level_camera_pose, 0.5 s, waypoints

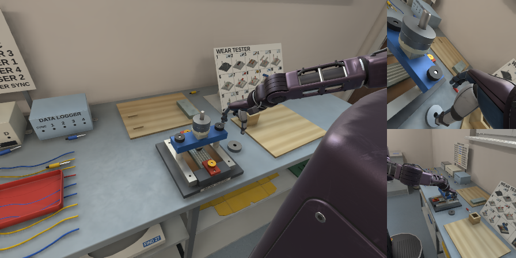R 166 395 546, 0 100 0, -64 0 77, 68, tips 13 -1 105, 20 80 105, 5 80 105, -8 33 55, -19 33 49. Base. Camera 514, 4 61 79, 100 -7 0
R541599387500600500436500577068t500500500i500500500m500500500r500500500l500500500 B500500500

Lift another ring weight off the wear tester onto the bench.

R518581374500600500436500577068r500500501l501500501
